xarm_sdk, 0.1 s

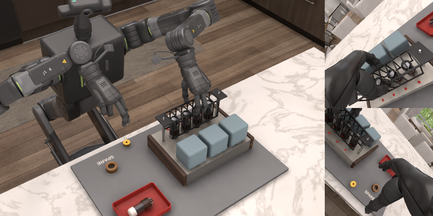R 411 -126 181, 0 0 -100, 99 16 0, 96, tips 15 -12 123, 23 106 124, 6 106 125, -10 40 66, -22 39 59. L 541 102 172, 0 -1 -100, -99 10 0, 48, tips 15 -15 124, 24 -78 126, 6 -78 125, -10 -43 56, -22 -42 51. Base. Camera 1252 -612 1076, -57 47 -67, 64 77 -1
right.set_servo_cartesian([410.8, -125.5, 180.9, 179.8, 0.1, 99.0])
right.set_gripper_position(850)
right.move_thumb(15.1, -12.3, 123.0)
right.move_index(23.4, 106.1, 124.1)
right.move_middle(5.9, 106.5, 125.3)
right.move_ring(-9.8, 40.0, 65.8)
right.move_little(-21.6, 39.2, 59.3)
left.set_servo_cartesian([541.3, 102.4, 172.3, 179.9, -0.6, -95.8])
left.set_gripper_position(426)
left.move_thumb(15.5, -15.0, 123.9)
left.move_index(23.9, -78.2, 125.8)
left.move_middle(6.4, -78.1, 125.1)
left.move_ring(-9.8, -43.0, 55.8)
left.move_little(-22.0, -41.6, 50.6)
base.move(0.0, 0.0, 0.0)

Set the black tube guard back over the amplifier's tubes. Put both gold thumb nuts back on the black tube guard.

right.set_servo_cartesian([411.0, -125.6, 180.8, 179.9, 0.1, 98.8])
right.set_gripper_position(769)
right.move_thumb(15.1, -0.8, 124.0)
right.move_index(23.4, 95.6, 125.1)
right.move_middle(5.9, 99.0, 125.3)
right.move_ring(-9.9, 40.0, 65.4)
right.move_little(-21.4, 39.2, 59.4)
left.set_servo_cartesian([541.4, 102.5, 171.2, 179.8, -0.6, -95.7])
left.set_gripper_position(299)
left.move_thumb(16.0, -25.5, 122.4)
left.move_index(23.4, -72.7, 125.3)
left.move_middle(6.4, -72.6, 124.1)
left.move_ring(-9.9, -42.3, 56.2)
left.move_little(-21.4, -41.8, 51.3)
base.move(-0.1, 0.0, 0.0)
